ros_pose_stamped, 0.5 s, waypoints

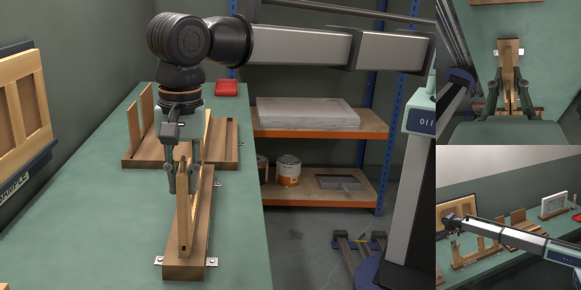R 902 -340 138, 0 0 -100, 51 -86 0, 17. Base. Camera 1361 23 441, -78 -50 -38, -54 84 0
pose: {position: {x: 0.9019, y: -0.3402, z: 0.1379}, orientation: {x: -0.964, y: -0.266, z: 0.002, w: 0.002}}
gripper: {position: 0.0172}
base: {forward: 0.0000, left: 0.0000, turn_left: 0.000}

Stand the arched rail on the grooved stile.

pose: {position: {x: 0.9018, y: -0.3402, z: 0.1359}, orientation: {x: -0.964, y: -0.266, z: 0.002, w: 0.002}}
gripper: {position: 0.0364}
